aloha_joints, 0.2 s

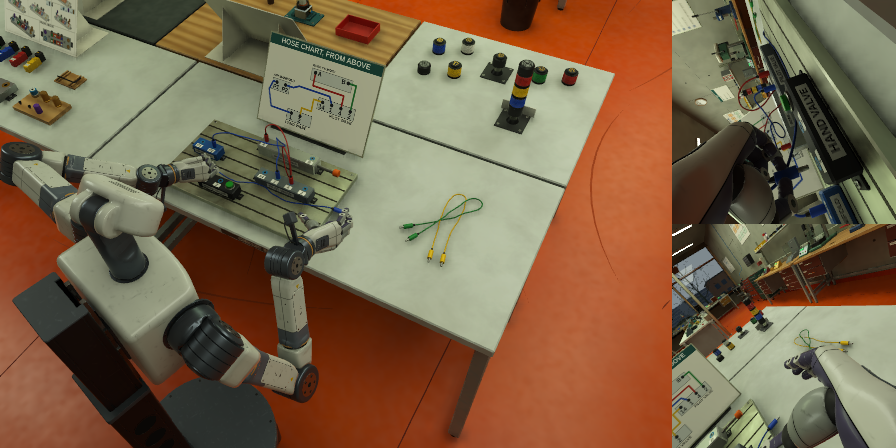R joints 21 9 -21 140 0 -88 95, 520 -82 235, 58 72 -38, 76 -65 -6, 96, tips 15 -12 123, 21 106 124, 4 106 125, -13 107 122, -28 104 102. L joints 76 97 -108 129 -25 -30 33, 491 420 96, 75 52 -40, -57 82 0, 1, tips 18 -35 106, 19 -57 108, 6 -45 63, -10 -43 56, -22 -42 51. Torso joints 631. Base. Camera -107 -803 1400, 42 46 -78, 70 -71 -4
[1.328, 1.686, -1.880, 2.253, -0.444, -0.526, 0.570, 0.01, 0.018, -0.035, 0.106, 0.019, -0.057, 0.108, 0.006, -0.045, 0.063, -0.010, -0.043, 0.056, -0.022, -0.042, 0.051, 0.373, 0.162, -0.367, 2.446, 0.000, -1.538, 1.663, 1.00, 0.015, -0.012, 0.123, 0.021, 0.106, 0.124, 0.004, 0.106, 0.125, -0.013, 0.107, 0.122, -0.028, 0.104, 0.102, 0.631, 0.000, 0.000, 0.000]

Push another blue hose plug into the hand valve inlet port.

[1.331, 1.688, -1.899, 2.239, -0.494, -0.510, 0.637, 0.00, 0.020, -0.053, 0.095, 0.022, -0.039, 0.096, 0.006, -0.044, 0.063, -0.010, -0.043, 0.056, -0.022, -0.042, 0.051, 0.373, 0.162, -0.368, 2.446, 0.000, -1.537, 1.663, 1.00, 0.015, -0.012, 0.123, 0.021, 0.106, 0.124, 0.004, 0.106, 0.125, -0.013, 0.107, 0.122, -0.028, 0.104, 0.102, 0.631, 0.000, 0.000, 0.000]
